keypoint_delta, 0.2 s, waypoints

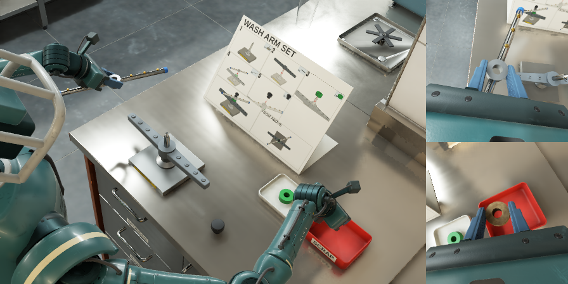R 403 1088 735, 56 76 34, 50 2 -87, 41. L -205 1004 1092, 58 69 43, 60 0 -80, 35. Base. Camera 1202, 6 75 66, 100 -7 0

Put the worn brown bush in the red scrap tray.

R521524492513501482496499502 L500500500492499510508499490 B500500500
